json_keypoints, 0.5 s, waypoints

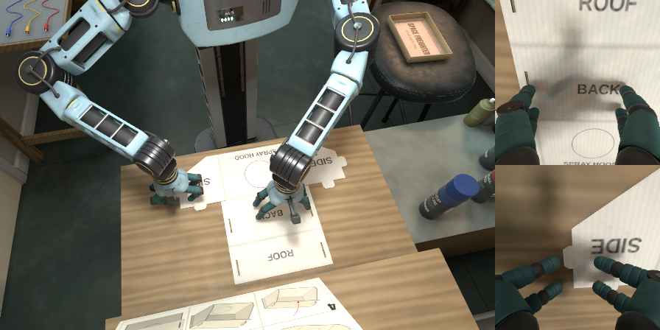R 406 -293 4, 3 6 -100, 14 99 6, 38, tips 19 -27 112, 19 27 112, -19 27 112, -19 -27 112. L 528 -45 24, 0 0 -100, -13 -99 0, 112, tips 19 66 131, 19 -66 131, -19 -66 131, -19 66 131. Base. Camera 785 -223 801, -45 15 -88, 33 94 -1
{"right": {"points": [402.5, -300.6, 123.3, 401.5, -322.0, 1.7, 409.8, -264.5, 5.4], "thumb": [18.6, -27.5, 111.8], "index": [18.6, 27.0, 112.0], "middle": [-18.6, 27.2, 111.9], "ring": [-18.6, -27.0, 112.0]}, "left": {"points": [527.8, -45.7, 144.4, 519.3, -110.7, 24.2, 537.0, 19.8, 24.5], "thumb": [18.6, 66.1, 131.0], "index": [18.6, -66.1, 131.1], "middle": [-18.6, -66.1, 131.0], "ring": [-18.6, 66.1, 131.0]}, "base": [0.0, 0.0, 0.000]}

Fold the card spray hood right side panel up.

{"right": {"points": [402.5, -300.6, 123.3, 401.4, -322.2, 1.7, 409.8, -264.3, 5.5], "thumb": [18.6, -27.7, 111.8], "index": [18.6, 27.3, 112.1], "middle": [-18.6, 27.5, 112.0], "ring": [-18.6, -27.3, 112.1]}, "left": {"points": [528.8, -45.6, 127.5, 520.2, -110.6, 7.4, 537.9, 19.9, 7.7]}, "base": [-0.1, 0.1, 0.000]}
